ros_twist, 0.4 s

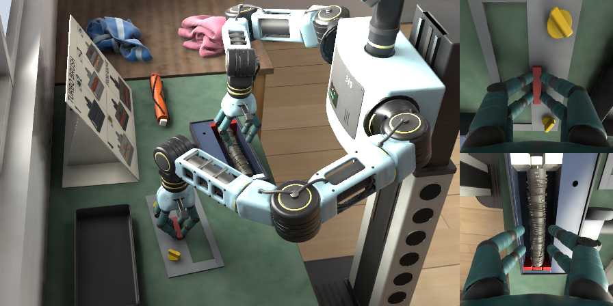R 339 -122 890, 0 0 -100, 99 11 0, 35, tips 19 -25 131, 19 26 131, -19 26 131, -19 -26 131. L 524 109 819, -2 -1 -100, 100 10 -2, 7, tips 19 12 129, 19 -11 131, -19 -10 131, -19 13 130. Base. Camera 635 1158 1905, -16 -76 -63, -98 18 4

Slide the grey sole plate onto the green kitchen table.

right_twist: {linear: {x: 0.002, y: -0.007, z: -0.086}, angular: {x: 0.00, y: 0.00, z: 0.00}}
right_gripper: {position: 0.035}
right_thumb: {thumb_x: 0.000, thumb_y: 0.000, thumb_z: 0.000}
right_index: {index_x: 0.000, index_y: 0.000, index_z: 0.000}
right_middle: {middle_x: 0.000, middle_y: 0.000, middle_z: 0.000}
right_ring: {ring_x: 0.000, ring_y: 0.000, ring_z: 0.000}
left_twist: {linear: {x: 0.000, y: 0.000, z: 0.000}, angular: {x: 0.00, y: 0.00, z: 0.00}}
left_gripper: {position: 0.014}
left_thumb: {thumb_x: 0.000, thumb_y: 0.072, thumb_z: 0.036}
left_index: {index_x: 0.000, index_y: -0.110, index_z: 0.074}
left_middle: {middle_x: 0.000, middle_y: -0.109, middle_z: 0.074}
left_ring: {ring_x: 0.000, ring_y: 0.105, ring_z: 0.067}
cmd_vel: {linear: {x: 0.000, y: 0.000}, angular: {z: 0.000}}
